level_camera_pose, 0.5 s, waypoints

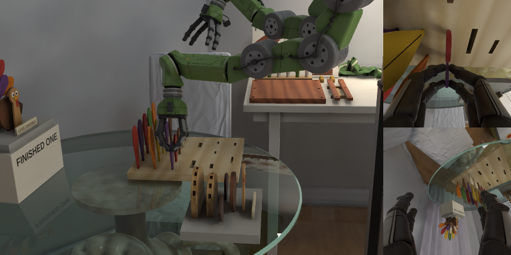R 19 321 1944, -46 83 -32, 57 0 -82, 126, tips 18 -74 147, 18 74 147, -18 74 147, -18 -74 147. L -80 556 1455, -5 93 -36, 99 0 -14, 2, tips 18 9 147, 18 -9 147, -18 -9 146, -18 8 147. Base. Camera 651, -1 32 95, 100 3 0
R505580736454583468557500418126t500500500i500500500m500500500r500500500 L480639614495593464599500486002t500500500i500500500m500500500r500500500 B500500500

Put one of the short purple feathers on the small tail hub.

L479629612495593464599500486000t500487494i500519491m500519490r500481490
